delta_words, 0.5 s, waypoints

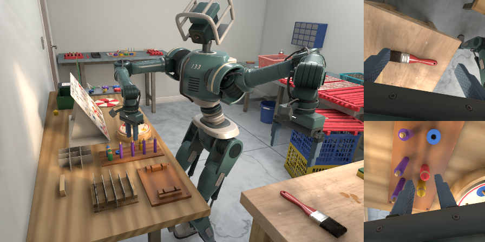R -209 557 1072, 0 100 0, -77 0 64, 35. L 309 357 625, 0 100 0, -50 0 87, 110. Base. Camera 642, 1 40 91, 100 -3 0

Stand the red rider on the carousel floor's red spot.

R down 49 away 1 tipaway 0 L right 0 B500500500
